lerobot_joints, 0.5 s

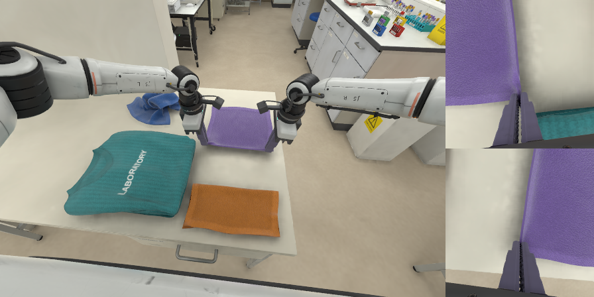R joints 91 24 -112 75 -82 62 -40, 558 -122 864, 7 11 -99, 100 -2 7, 3. L joints 92 22 -114 72 -80 61 -42, 568 120 864, 8 -11 -99, -100 -1 -8, 5. Torso joints 401. Base. Head 6 52. Camera 145 8 1363, 62 6 -78, 10 -100 0
{"right_j1.pos": 91.3, "right_j2.pos": 24.2, "right_j3.pos": -112.2, "right_j4.pos": 75.0, "right_j5.pos": -81.9, "right_j6.pos": 61.9, "right_j7.pos": -40.0, "right_grip.pos": 2, "left_j1.pos": 91.8, "left_j2.pos": 22.2, "left_j3.pos": -113.7, "left_j4.pos": 72.0, "left_j5.pos": -80.0, "left_j6.pos": 61.2, "left_j7.pos": -42.5, "left_grip.pos": 4, "t1.pos": 400.6, "forward.pos": 0.0, "left.pos": 0.0, "turn_left.pos": 0.0, "pan.pos": 5.7, "tilt.pos": 51.6}

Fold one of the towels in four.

{"right_j1.pos": 93.9, "right_j2.pos": 30.0, "right_j3.pos": -114.2, "right_j4.pos": 90.4, "right_j5.pos": -86.7, "right_j6.pos": 60.4, "right_j7.pos": -30.9, "right_grip.pos": 0, "left_j1.pos": 95.1, "left_j2.pos": 28.1, "left_j3.pos": -116.1, "left_j4.pos": 89.2, "left_j5.pos": -85.5, "left_j6.pos": 59.0, "left_j7.pos": -30.6, "left_grip.pos": 5, "t1.pos": 400.6, "forward.pos": 0.0, "left.pos": 0.0, "turn_left.pos": 0.0, "pan.pos": 5.7, "tilt.pos": 51.6}
